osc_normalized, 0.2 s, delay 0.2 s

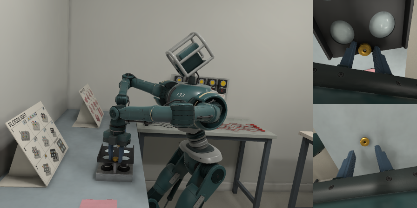R 348 -210 85, 0 1 -100, 95 -30 0, 42. L 467 156 105, 0 -1 -100, -74 67 0, 36. Base. Camera 752 1159 574, -41 -89 -20, -91 40 9

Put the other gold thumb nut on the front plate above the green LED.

[-0.004, 0.000, -0.194, 0.000, 0.000, 0.000, 0.23, 0.000, 0.000, 0.000, 0.000, 0.000, 0.000, 0.34, 0.000, 0.000, 0.000]
